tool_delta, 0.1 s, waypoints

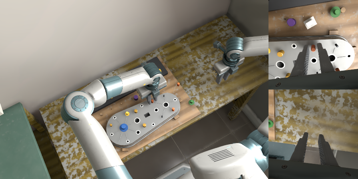R 332 1178 626, 0 100 0, 88 0 48, 28. L -4 1216 545, 0 100 0, 88 0 48, 23. Base. Camera 1292, -7 89 44, 100 8 0

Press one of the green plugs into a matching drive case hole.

R499500500500500500500 L525522473500500501500 B501500500
